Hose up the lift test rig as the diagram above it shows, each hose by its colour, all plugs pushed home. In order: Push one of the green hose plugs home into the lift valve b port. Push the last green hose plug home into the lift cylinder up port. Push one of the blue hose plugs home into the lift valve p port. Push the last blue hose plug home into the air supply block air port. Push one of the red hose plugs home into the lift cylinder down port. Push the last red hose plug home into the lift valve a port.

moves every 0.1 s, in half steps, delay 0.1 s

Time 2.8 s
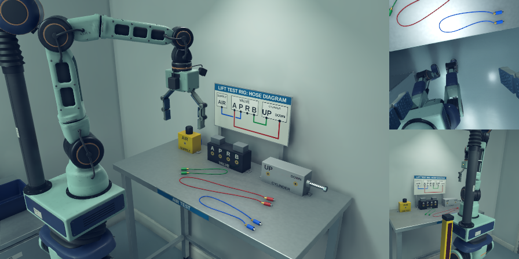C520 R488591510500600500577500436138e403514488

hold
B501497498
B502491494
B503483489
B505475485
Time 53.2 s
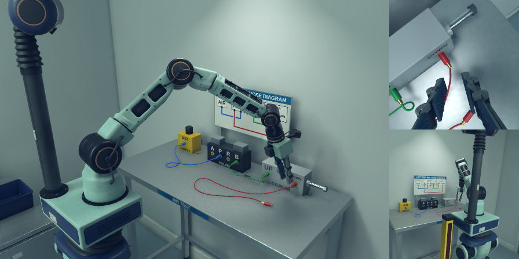C520 R584655534532594511534500406029e485551524

R443516479500572500500
R444526481500572500500e450522576
R447532481497568500500
R453534481497556500500
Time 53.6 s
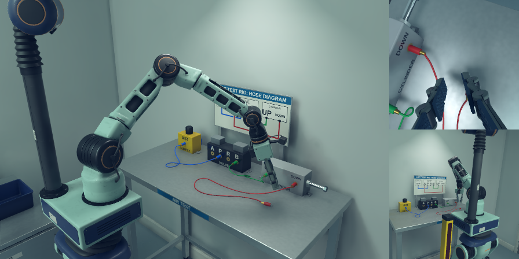C520 R572659529534594494481501402029e473551538

R461532482499542501500
R478518488499524501500
R492508497
hold
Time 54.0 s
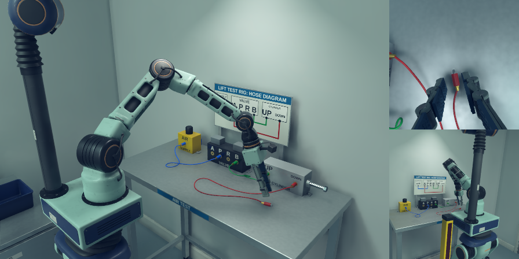C520 R565664526531594485456500410029e467556547

hold
R500522500500504500500
R499540501500508500500
R500548503500506500500
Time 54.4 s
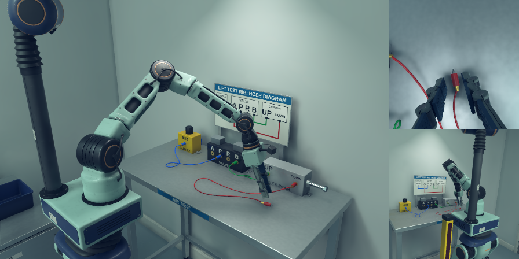C520 R565667526530594484454499411029e468558548

R500542503500504500500
R499534501
R500524500500502500470
R500514500
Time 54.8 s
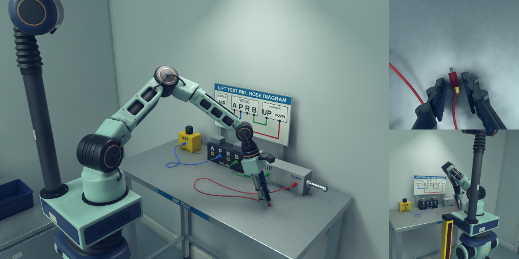C520 R565676526530594482452499412027e471564550

hold
hold
hold
R494472508500494500500
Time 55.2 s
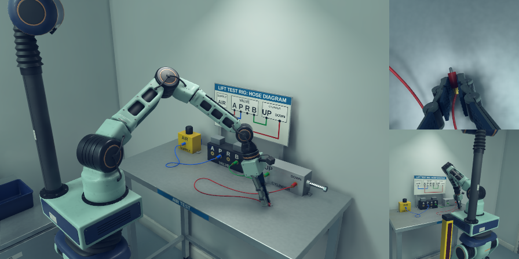C520 R565676526530594483451499413012e471564550

R485442522500488500500
R466428543501476499500
R451434562500466500500e435436492
R438456577499460501500e432446495
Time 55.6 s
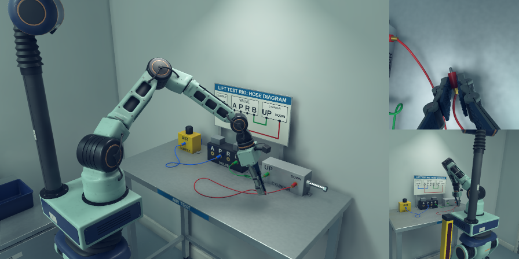C520 R560665533532594488464500407012e465555549

R429482588499458501500e438456495
R424498592500456500500e442462494
R422500592501458501500
R423500591501458501500
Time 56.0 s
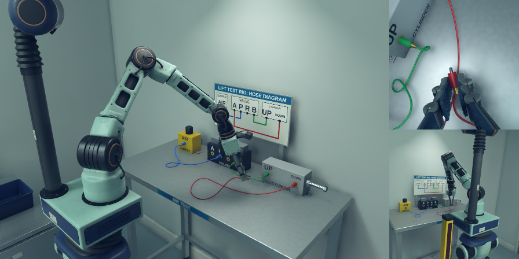C520 R542661554535594499498500400012e448543546

R423500591501458501500
R423500591499458501500
R423500591499458501500
R424500592501458501500
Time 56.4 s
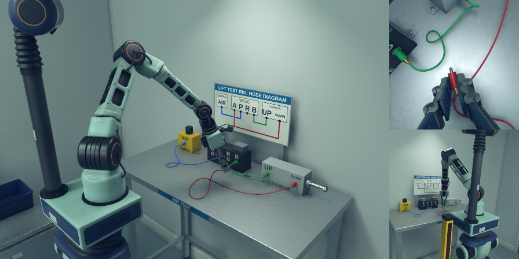C520 R527661571533594508526499403012e441539544

R423500591501458501500
R424502592501458501500e476496501
R429504594501460501500e481502509
R438512598501460501500
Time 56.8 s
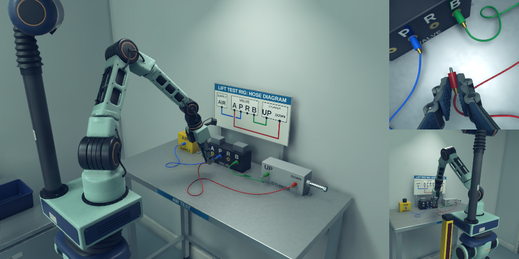C520 R510661590529594518555499416012e435537543

R455520596500464500500
R474524578501478501500
R489522559501490501500
R497512530503496500500
